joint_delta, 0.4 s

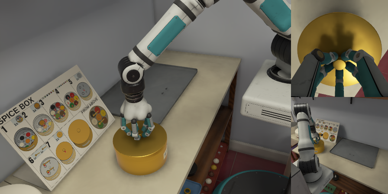R joints -47 36 95 -2 49 -103, 455 412 116, 1 -2 -100, -87 49 -2, 22, tips 0 -19 147, 18 -6 147, 11 16 145, -12 16 145, -18 -6 146. Torso joints 658. Base. Camera 1 960 708, 51 -68 -53, -83 -55 -9

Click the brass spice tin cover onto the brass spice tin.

R500497500501502499501t500499500i501500500m501500500r500501500l499500500 B500500500
